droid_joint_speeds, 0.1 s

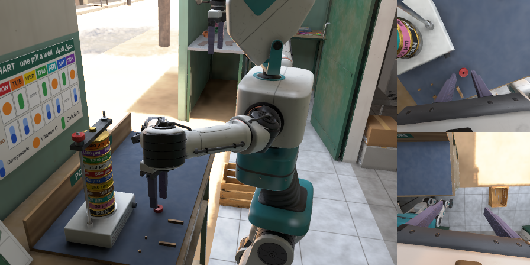R joints 166 53 -138 81 126 -115 17, 373 -414 1279, 0 0 -100, 0 -100 0, 128. L joints 113 62 -123 130 90 -74 59, 343 256 919, 0 0 -100, -10 -100 0, 48. Torso joints 386. Base. Camera -65 1078 1596, 29 -86 -43, -94 -33 3

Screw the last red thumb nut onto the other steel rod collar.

[-0.01, -0.01, 0.00, -0.02, 0.00, -0.01, 0.00, 0.00, -0.05, 0.01, 0.05, -0.01, -0.01, -0.02, 0.00, 0.63, -0.004, 0.000, 0.000, 0.00]
